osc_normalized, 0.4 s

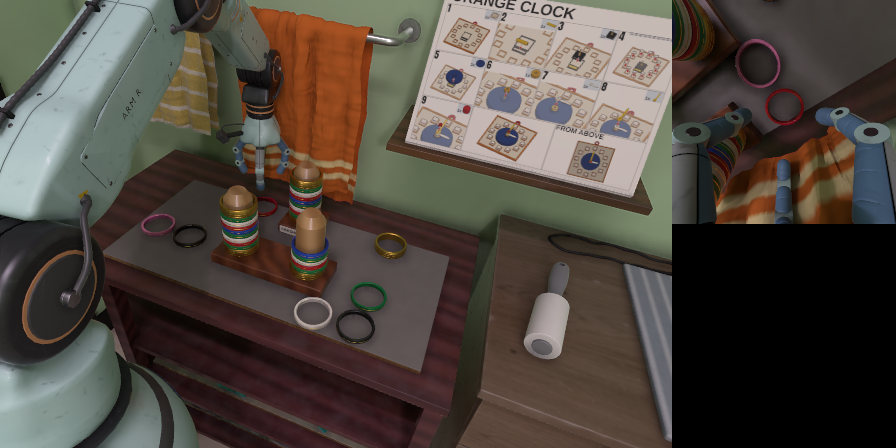R 589 97 874, -1 0 -100, 90 44 -1, 81, tips 0 -49 147, 42 24 146, -42 24 146. Base. Camera -165 -337 1411, 75 24 -62, 36 -93 8

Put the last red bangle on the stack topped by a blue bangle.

[0.010, 0.002, -0.320, -0.004, 0.001, 0.014, -0.15, 0.000, 0.000, 0.000, 0.000, 0.000, 0.000, 0.000, 0.000, 0.000, 0.000, 0.000, 0.000]
